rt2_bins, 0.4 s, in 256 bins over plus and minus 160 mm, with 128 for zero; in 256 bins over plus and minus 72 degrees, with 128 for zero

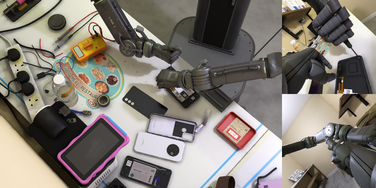R 340 -63 132, -64 76 10, 77 62 15, 0, tips 59 78 67, 19 36 49, 5 34 43, -10 33 39, -23 30 41. L 455 -99 38, 0 -21 -98, 0 98 -21, 6, tips 12 -26 105, 13 -52 105, 5 -37 62, -8 -34 56, -18 -33 50. Base. Camera 1045 67 1380, -36 -16 -92, -34 94 -3

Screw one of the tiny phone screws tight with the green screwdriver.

0 129 128 129 128 128 128 255 128 128 128 128 128 128 128 128 128 128 128 128 128 128 128 128 128 128 128 128 128 236 128 128 128 128 128 128 128 128 128 128 128 128 128 128 128 128 128 128
